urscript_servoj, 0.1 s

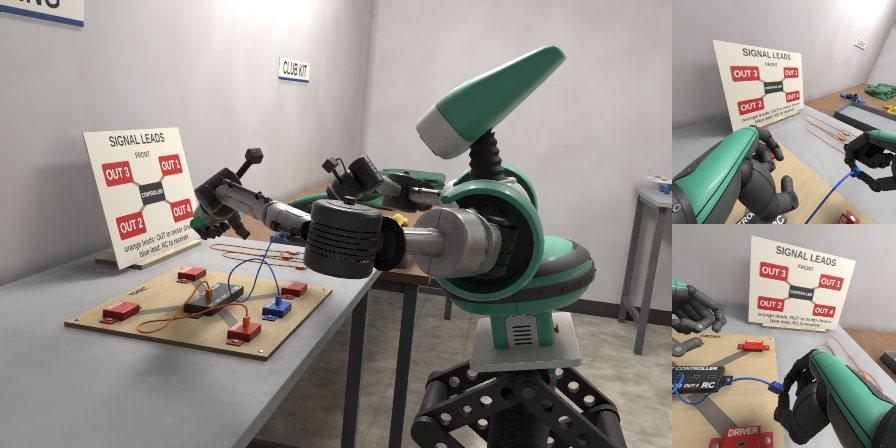R joints 97 44 -73 134 -133 95 -66, 485 -39 97, 23 38 -90, 91 -40 7, 0, tips 18 38 105, 19 51 107, 6 45 63, -10 43 56, -22 42 50. L joints 114 59 -96 100 131 -39 12, 561 79 132, -23 -68 -70, -90 42 -12, 12, tips 17 -28 107, 18 -66 107, 6 -44 75, -10 -40 66, -21 -39 59. Torso joints 157. Base. Camera 46 1324 419, 24 -95 -19, -96 -26 8
servoj([1.6877, 0.7615, -1.2662, 2.3323, -2.3154, 1.6555, -1.1563]) # right
rq_move(255) # right
set_thumb([0.018, 0.038, 0.105]) # right
set_index([0.019, 0.051, 0.107]) # right
set_middle([0.006, 0.045, 0.063]) # right
set_ring([-0.010, 0.043, 0.056]) # right
set_little([-0.022, 0.042, 0.050]) # right
servoj([1.9885, 1.0342, -1.6734, 1.7538, 2.2897, -0.6783, 0.2103]) # left
rq_move(223) # left
set_thumb([0.017, -0.028, 0.107]) # left
set_index([0.018, -0.066, 0.107]) # left
set_middle([0.006, -0.044, 0.075]) # left
set_ring([-0.010, -0.040, 0.066]) # left
set_little([-0.021, -0.039, 0.059]) # left
set_torso([0.157])
set_base([0.000, 0.000, 0.0000])

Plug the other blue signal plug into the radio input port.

servoj([1.6577, 0.7201, -1.2644, 2.2891, -2.4311, 1.5549, -1.0815]) # right
set_thumb([0.019, 0.045, 0.102]) # right
set_index([0.020, 0.046, 0.104]) # right
rq_move(221) # left
set_middle([0.006, -0.044, 0.074]) # left
set_little([-0.020, -0.039, 0.059]) # left
set_base([0.000, 0.000, -0.0003])
